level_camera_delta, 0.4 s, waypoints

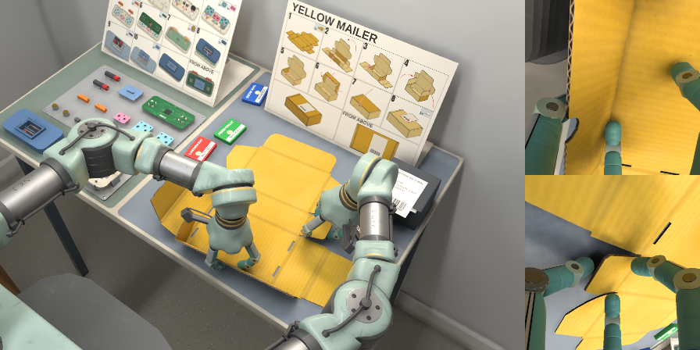R 124 989 659, -33 93 18, -82 -38 43, 44, tips 0 -30 147, 26 15 147, -26 15 147. L -75 999 581, -9 100 -3, -21 1 98, 61, tips 0 70 147, 14 -9 146, -26 -14 143. Base. Camera 1015, 0 78 63, 100 0 0

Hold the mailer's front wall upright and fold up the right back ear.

R457465525500506500501t500500500i500500500m500500500 L497513496495501502515t500502500i500501500m491478503 B500500500
